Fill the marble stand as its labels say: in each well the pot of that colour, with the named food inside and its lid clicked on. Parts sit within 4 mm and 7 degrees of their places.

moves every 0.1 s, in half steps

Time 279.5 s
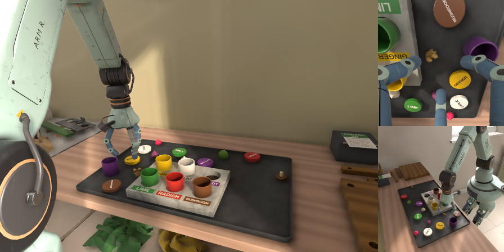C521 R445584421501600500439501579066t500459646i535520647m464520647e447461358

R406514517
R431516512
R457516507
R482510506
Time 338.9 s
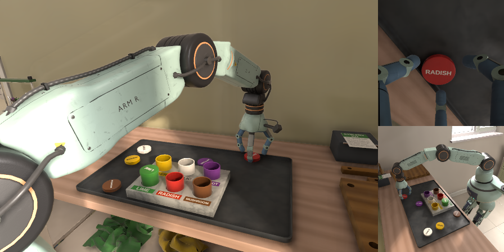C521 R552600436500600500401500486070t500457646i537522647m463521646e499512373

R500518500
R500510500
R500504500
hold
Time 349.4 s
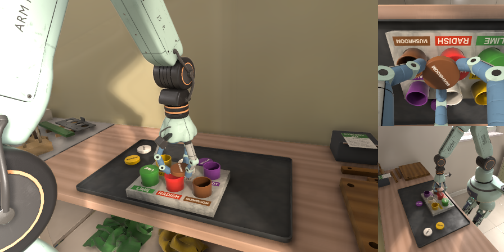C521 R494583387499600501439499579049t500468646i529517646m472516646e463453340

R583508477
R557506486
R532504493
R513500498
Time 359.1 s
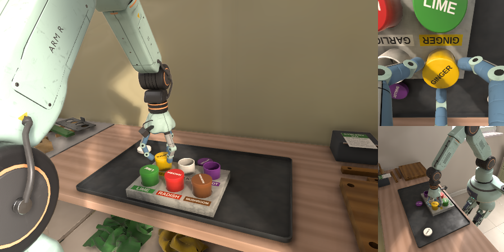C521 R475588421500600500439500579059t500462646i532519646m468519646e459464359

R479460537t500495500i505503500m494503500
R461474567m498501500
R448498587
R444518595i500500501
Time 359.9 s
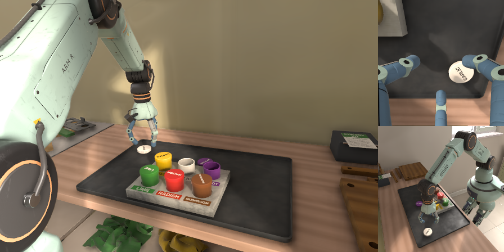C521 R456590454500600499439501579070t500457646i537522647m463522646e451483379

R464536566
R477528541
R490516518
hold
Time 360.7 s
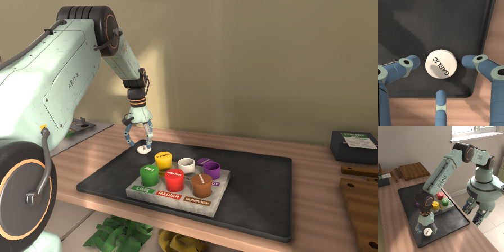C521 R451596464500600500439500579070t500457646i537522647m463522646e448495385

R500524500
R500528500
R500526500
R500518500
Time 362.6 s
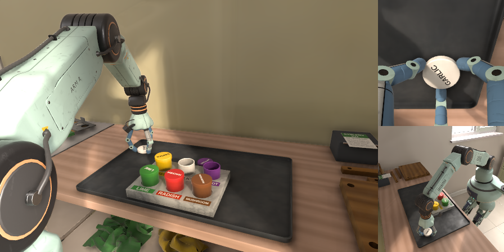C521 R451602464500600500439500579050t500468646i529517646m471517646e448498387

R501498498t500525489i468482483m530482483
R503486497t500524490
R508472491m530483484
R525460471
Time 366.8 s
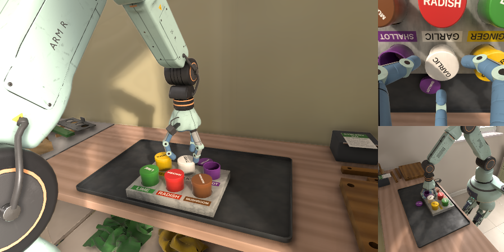C521 R496584414500600500439500579069t500458646i537521646m463522646e467464355

R551490560
R556516567i499500500
R550544559
R540560545
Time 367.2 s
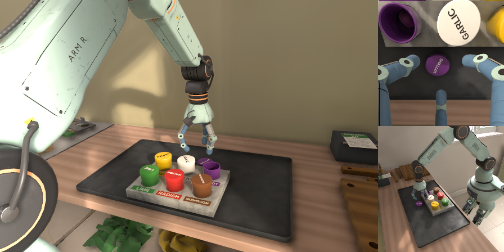C521 R507587427500600499439501579070t500457647i537522647m463522647e474474364

R523554525
R508538509
R502518501
hold
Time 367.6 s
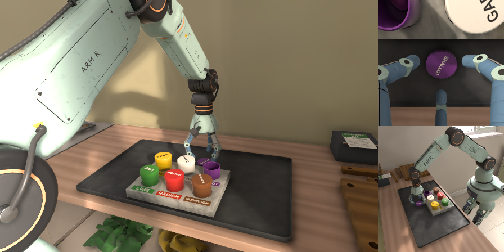C521 R510595430500600499439500579070t500457647i537521647m463522647e477481369

hold
hold
R500514500
R499526502
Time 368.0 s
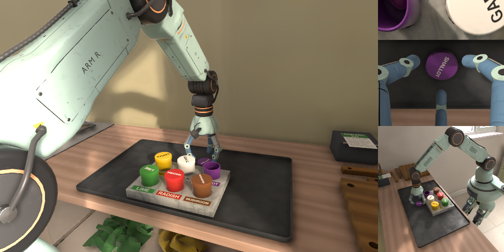C521 R510597430500600500439500579070t500457647i537521647m463522647e477481369

R497530500
R498524499
R500518500
R500512500
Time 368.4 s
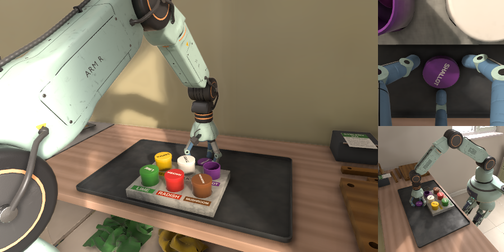C521 R510602430500600500439500579070t500457647i537521647m463522647e478484371

hold
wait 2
Rt500505500i496497500m504497500
hold
Rt500505500i495497500m504497500
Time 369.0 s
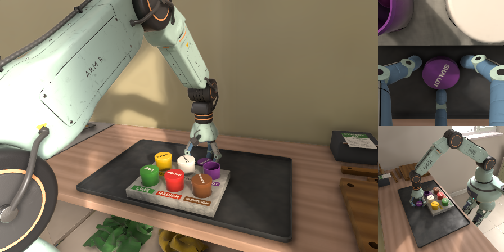C521 R510602430500600500439500579063t500461647i535520647m465520647e478484371

Rt500506500i495498500m505497500
Rt500506500i495498500m505497500
Rt500506500i495497500m505497500
Rt500503500i495497500m502499500
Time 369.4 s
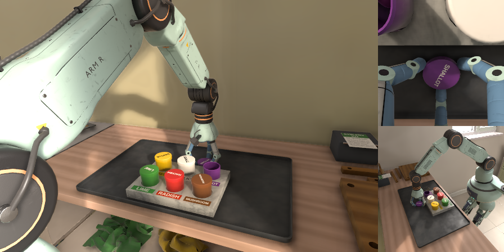C521 R510602430500600500439500579052t500467647i530517647m470518647e478484371

Rt500509497i489493496m512493496
Rt500519493i477487490m524486490
Rt500526489i469482483m532481483
R500492500
R500480500
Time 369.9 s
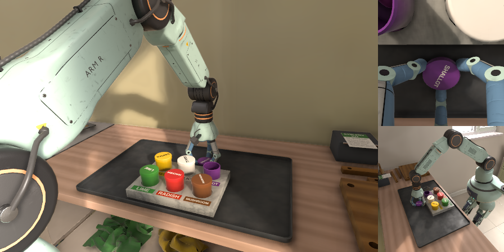C521 R510601431500600500439500579049t500469646i528516646m471517647e478484371

R502458494
R502432486
R505422467
R507428440
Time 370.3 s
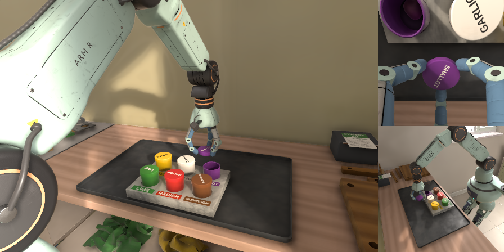C521 R511587425500600500439500579049t500469646i528516646m471517647e476475365

R510450418
R513474405
R511496417
R507508443
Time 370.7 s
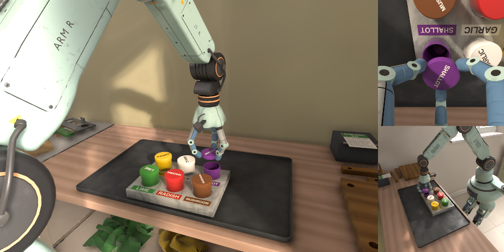C521 R513582407500600500439500579049t500469646i528516646m471517647e474464353

R505512470
R502508489500498500500
hold
hold
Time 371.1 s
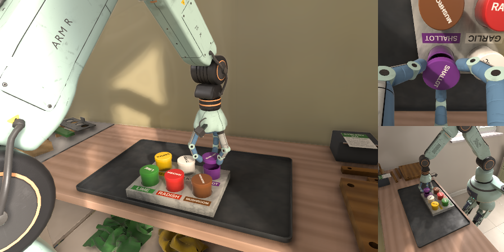C521 R513584405500600501438500579049t500469646i528516646m471517647e474463351

R500510500
R501522498
R501524498
R500520500
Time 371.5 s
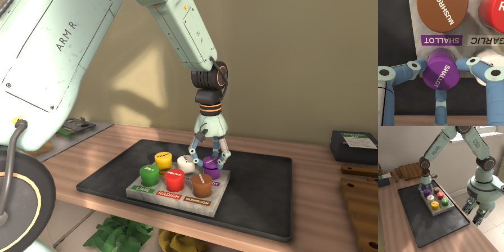C521 R513588404500600500438500579049t500469646i528516646m471517647e475465353

R500520500
R500520500
R500518500i470484485m531482483
R500524500
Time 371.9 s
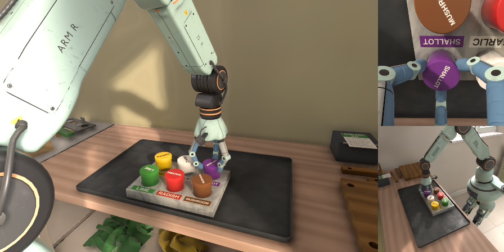C521 R513590404500600501438500579048t500469646i528516646m471517646e476466354

Ri471483485m531482484
R500520500499502502500
hold
hold
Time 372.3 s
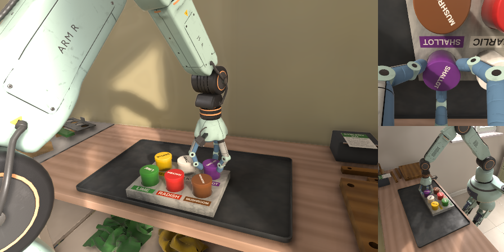C521 R513590404500600501439500579048t500469646i528516645m471517646e476466354

R500510500t500512496i484491494m516490494
R500502500t500499500i499500500m500499500
R500500500t500498500i501501500m498501500
R498498499t500496500i503502500m497502500
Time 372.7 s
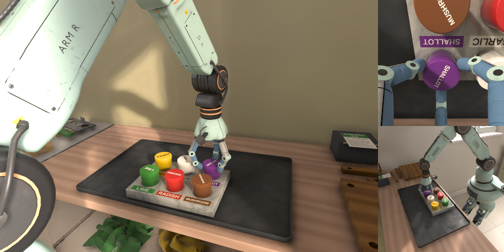C521 R513590404500600500439500579053t500467646i530518646m469518646e476466354

R497480497t500493500i505503500m495503500
R491458495t500493500i506503500m494503500
R472434484i504502500m497501500
R454418471t500498501i502501501
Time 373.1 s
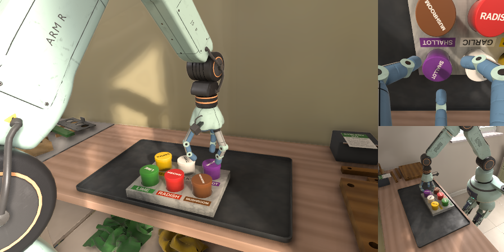C521 R509579402500600501439500579066t500459646i535520646m464521646e472461349

R442414463
R439420460
R435420459
R435420459
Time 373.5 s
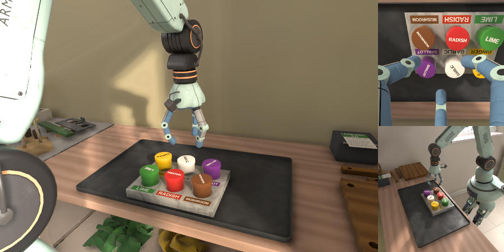C521 R496561394500600501439500579066t500459647i536521647m464521646e460450334

R435420459
R439426460
R452442469
R469462481
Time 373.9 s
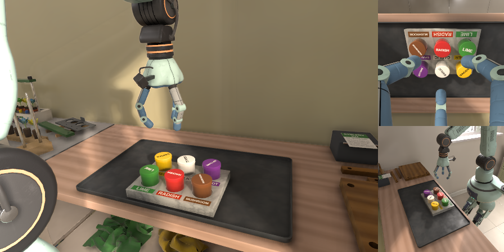C521 R484547386501600501439500579066t500459647i536521647m464521646e450444318

R485482493
hold
hold
hold
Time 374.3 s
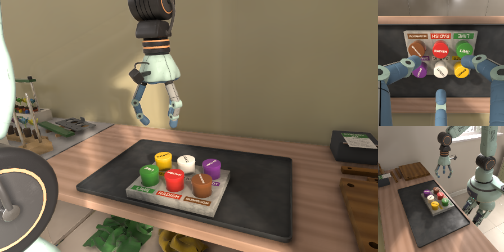C521 R483546386500600500439500579066t500459647i536521647m464521646e449443316

hold
hold
hold
hold
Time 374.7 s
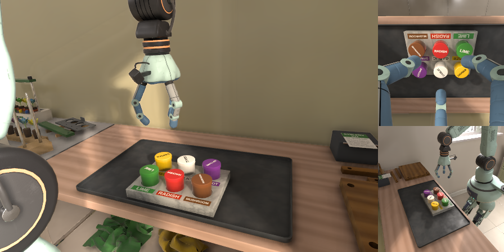C521 R483546386500600500439500579066t500459647i536521647m464521646e449443316

hold
hold
hold
hold
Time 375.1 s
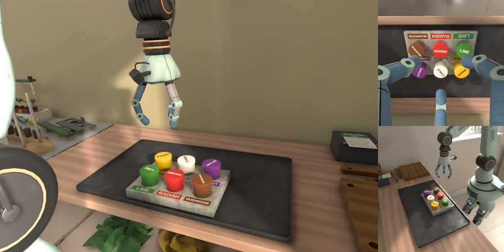C521 R483546386500600500439500579066t500459647i536521647m464521646e449443316

done
